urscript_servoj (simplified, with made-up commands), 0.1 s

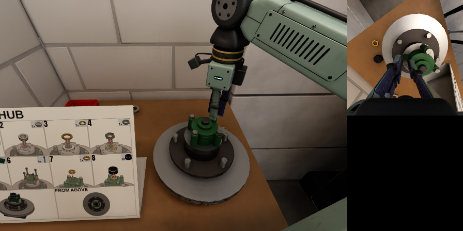R joints 77 116 -61 109 125 -106 159, 596 -86 209, 0 0 -100, -91 42 0, 18. Torso joints 600. Base. Camera 241 6 489, 76 5 -64, 7 -100 0
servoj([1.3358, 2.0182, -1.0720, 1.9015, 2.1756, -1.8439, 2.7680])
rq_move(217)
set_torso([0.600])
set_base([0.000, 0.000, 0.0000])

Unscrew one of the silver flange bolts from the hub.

servoj([1.3197, 1.9918, -1.0592, 1.9022, 2.1585, -1.8674, 2.7898])
rq_move(242)
